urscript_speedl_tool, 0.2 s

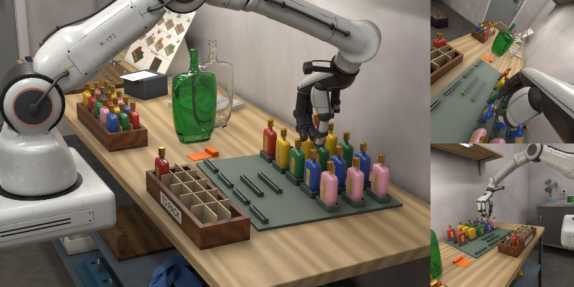R 237 582 1611, -1 100 -1, -35 0 94, 25, tips 21 43 176, 34 89 178, 9 90 178, -14 57 94, -30 56 85. Base. Camera 742, 0 35 94, 100 0 0

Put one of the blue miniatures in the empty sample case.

speedl(in_tool([-0.014, -0.003, 0.006, 0.00, 0.00, 0.00]), a=5)
rq_move(209)
set_thumb([0.000, 0.000, 0.000])
set_index([0.000, 0.000, 0.000])
set_middle([0.000, 0.000, 0.000])
set_ring([0.000, 0.000, 0.000])
set_little([0.000, 0.000, 0.000])
set_base([0.000, 0.000, 0.00])
